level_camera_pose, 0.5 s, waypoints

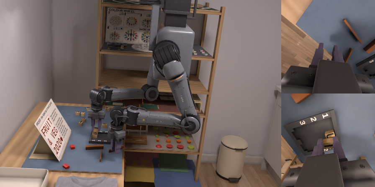R -202 839 1691, 0 100 1, -100 0 6, 27. L -68 837 1452, 0 100 0, -61 0 79, 26. Base. Camera 920, 3 33 94, 100 -8 0
R450710673500600501400500506027 L483709613500600500439500579026 B500500500

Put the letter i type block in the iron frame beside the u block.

R448711665500600500400500496017
